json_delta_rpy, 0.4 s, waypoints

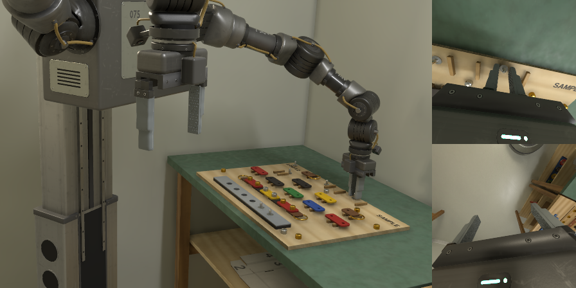R 486 -407 425, 0 0 -100, 0 100 0, 110. L 483 605 29, 0 0 -100, 82 -57 0, 21. Base. Camera 941 -1050 627, -49 83 -27, 85 52 5

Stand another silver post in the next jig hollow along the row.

{"right": {"position": {"x": -0.2, "y": -0.2, "z": 0.0}}, "left": {"position": {"x": 0.5, "y": -0.1, "z": -0.6}, "rotation": {"roll": 0.0, "pitch": -0.1, "yaw": 0.0}, "grip": 0.00}}
